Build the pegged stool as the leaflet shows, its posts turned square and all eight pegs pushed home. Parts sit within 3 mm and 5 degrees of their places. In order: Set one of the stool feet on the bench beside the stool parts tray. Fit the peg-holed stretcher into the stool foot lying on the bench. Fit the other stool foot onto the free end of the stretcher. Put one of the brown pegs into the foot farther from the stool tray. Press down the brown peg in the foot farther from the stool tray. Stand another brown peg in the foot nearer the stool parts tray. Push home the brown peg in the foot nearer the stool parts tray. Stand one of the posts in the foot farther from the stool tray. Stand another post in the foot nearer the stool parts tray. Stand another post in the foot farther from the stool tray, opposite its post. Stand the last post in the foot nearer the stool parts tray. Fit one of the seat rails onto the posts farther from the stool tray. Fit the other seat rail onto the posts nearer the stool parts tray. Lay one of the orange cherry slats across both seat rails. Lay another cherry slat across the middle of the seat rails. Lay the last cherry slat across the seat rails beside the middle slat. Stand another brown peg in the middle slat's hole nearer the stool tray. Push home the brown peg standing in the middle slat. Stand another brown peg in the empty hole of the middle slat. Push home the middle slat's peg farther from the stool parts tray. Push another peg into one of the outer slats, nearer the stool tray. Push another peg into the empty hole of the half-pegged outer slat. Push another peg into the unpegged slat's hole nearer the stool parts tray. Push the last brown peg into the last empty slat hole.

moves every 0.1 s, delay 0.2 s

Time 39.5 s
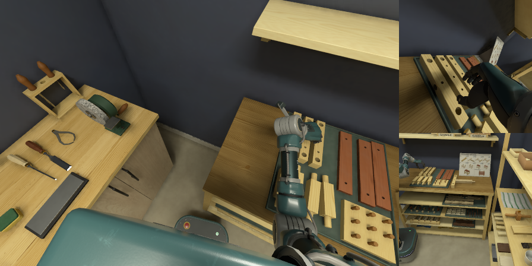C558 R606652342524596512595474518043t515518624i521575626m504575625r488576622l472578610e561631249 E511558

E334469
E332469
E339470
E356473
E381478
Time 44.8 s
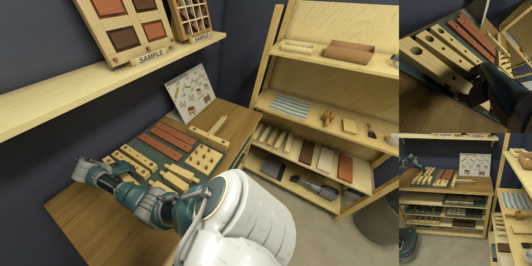C544 R407676356500600498558502582032t516524624i520571625m504570625r487569622l472567610e468623297 E432544

R500489499
R500478499
R501468499
R504465501t501538483r501493498l501498499
R515468508
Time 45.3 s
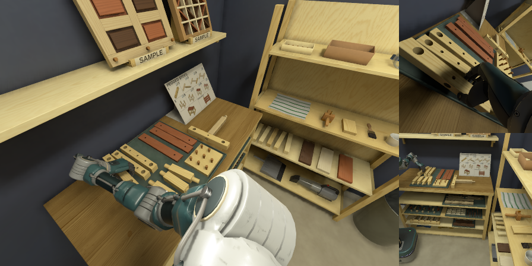C544 R407671356500600498558502582032t517524624i520571625m503570625r487568622l472567610e468623297 E432544

R528475516501501501500
R541484523
R546489527501501502500t499539484i501474492
R548492528500501502500
R547492528500501502500e535507516
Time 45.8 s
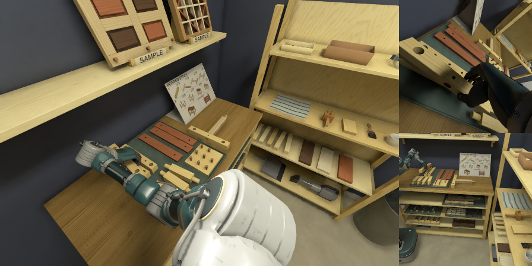C544 R419658363499600499559502581032t517524624i520571625m503570625r487568622l473565609e475625300 E432544

R547492528501501502500e534504517
R547492528e533503515
R548493527501501501500t500540483i499476492l499499500e532501513
R548493528501502501500e531500513
R548492528501502502500
